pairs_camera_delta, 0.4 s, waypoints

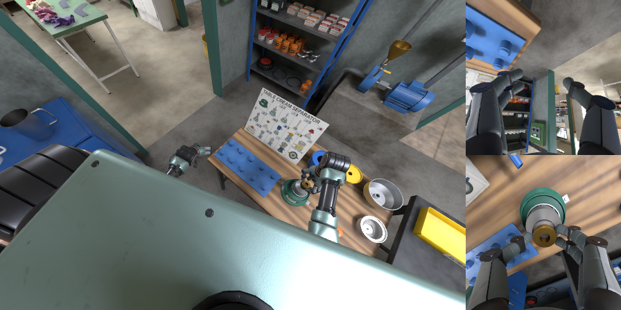R 356 139 750, 0 47 88, 32 83 -45, 36, tips 0 -27 146, 12 27 147, -12 26 147. L -175 -38 880, 7 -17 98, -99 -10 5, 63, tips 0 41 146, 12 -39 147, -12 -39 147. Base. Camera 904, 0 -45 -89

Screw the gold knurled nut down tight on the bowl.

R: position x=-1 y=+0 z=-1 rotation rx=+0.2 ry=-23.1 rz=-45.2 grip=+5 thumb thumb_x=+0 thumb_y=-2 thumb_z=+0 index index_x=+0 index_y=+2 index_z=+0 middle middle_x=+0 middle_y=+3 middle_z=+0 | L: position x=+0 y=+0 z=+0 grip=+1 thumb thumb_x=+0 thumb_y=+0 thumb_z=+0 index index_x=+0 index_y=+0 index_z=+0 middle middle_x=+0 middle_y=+0 middle_z=+0 | base forward=+0 left=+0 turn_left=+0.0
